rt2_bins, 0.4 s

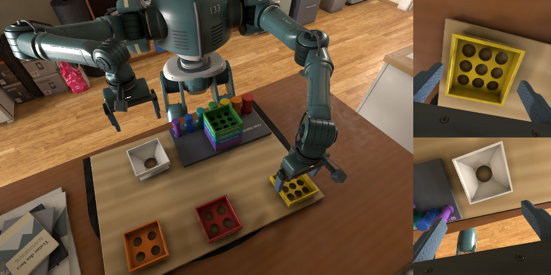R 401 -241 195, 0 0 -100, 18 -98 0, 109. L 630 174 65, 1 0 -100, 20 -98 0, 110. Base. Camera 913 -119 683, -63 9 -77, 21 98 -5

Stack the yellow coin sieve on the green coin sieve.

0 128 129 129 128 128 128 1 128 129 125 128 128 128 1 128 128 128
